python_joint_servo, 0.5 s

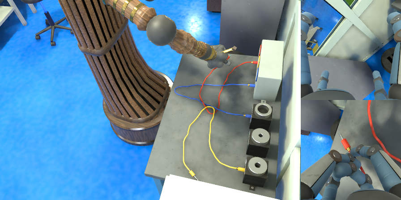R joints 21 77 -141 89 -10 -8 -89, 627 47 62, 22 60 -77, -27 -72 -64, 0, tips 0 18 152, 9 2 175, 0 -24 109, -10 2 175. L joints 42 -1 -1 138 31 -88 64, 576 482 399, 83 5 -56, 5 -100 -1, 195, tips 0 110 179, 110 0 179, 0 -110 179, -110 0 179. Torso joints 518. Camera 886 -1081 1282, -36 49 -80, 90 41 -15
right.servo_j([0.373, 1.345, -2.461, 1.551, -0.179, -0.144, -1.550])
right.gripper.move(0.000)
right.move_thumb(0.000, 0.018, 0.152)
right.move_index(0.009, 0.002, 0.175)
right.move_middle(0.000, -0.024, 0.109)
right.move_ring(-0.010, 0.002, 0.175)
left.servo_j([0.735, -0.026, -0.012, 2.410, 0.539, -1.528, 1.120])
left.gripper.move(0.195)
left.move_thumb(0.000, 0.110, 0.179)
left.move_index(0.110, 0.000, 0.179)
left.move_middle(0.000, -0.110, 0.179)
left.move_ring(-0.110, 0.000, 0.179)
torso.move(0.518)

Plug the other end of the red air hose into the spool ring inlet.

right.servo_j([0.531, 1.401, -2.434, 1.721, -0.196, -0.261, -1.537])
right.move_thumb(0.000, 0.024, 0.144)
right.move_index(-0.007, 0.003, 0.164)
right.move_middle(0.000, -0.026, 0.113)
right.move_ring(0.004, 0.001, 0.166)
